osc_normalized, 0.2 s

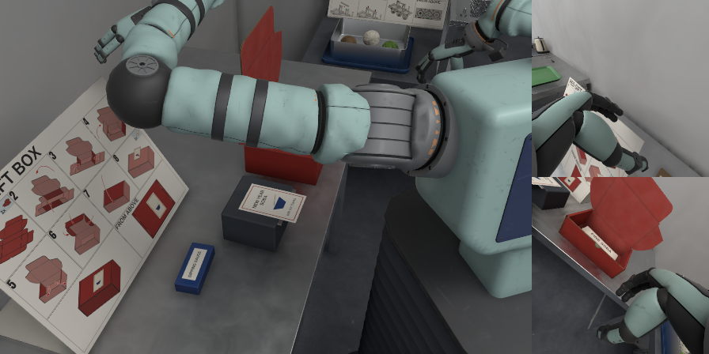R 407 -96 973, 0 1 -100, 64 77 0, 49, tips 13 9 105, 17 70 105, 3 70 105. L 461 555 1137, 57 42 -71, 59 -80 0, 65, tips 13 -1 105, 17 -78 106, 3 -78 106. Base. Camera -410 517 1556, 72 -19 -67, -27 -96 -1

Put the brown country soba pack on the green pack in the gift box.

[0.003, -0.001, -0.001, 0.000, 0.000, 0.000, -0.21, 0.000, 0.000, 0.000, 0.000, 0.000, 0.000, 0.000, 0.000, 0.000, 0.003, -0.001, -0.001, 0.000, 0.000, 0.000, -0.62, 0.000, 0.000, 0.000, 0.000, 0.000, 0.000, 0.000, 0.000, 0.000, -0.049, 0.126, -0.112]
